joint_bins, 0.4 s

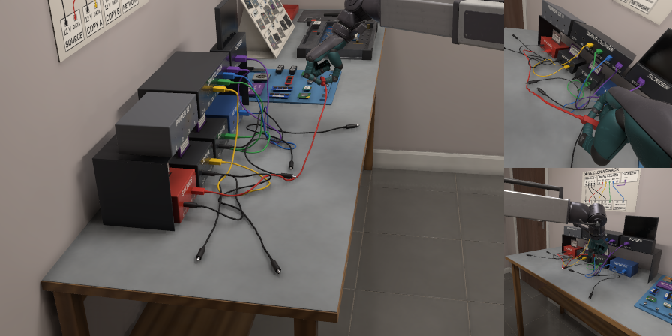R joints 29 86 206 36 -75 -57, 716 -241 147, -11 17 -98, 90 43 -3, 0, tips 17 38 103, 19 57 104, 7 32 70, -8 29 64, -17 31 57. Torso joints 697. Base. Camera 179 1363 777, 38 -80 -46, -91 -41 -4

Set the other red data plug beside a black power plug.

138 110 94 132 135 108 0 128 130 127 128 127 126 128 128 129 128 128 128 128 128 128 128 128 128 128
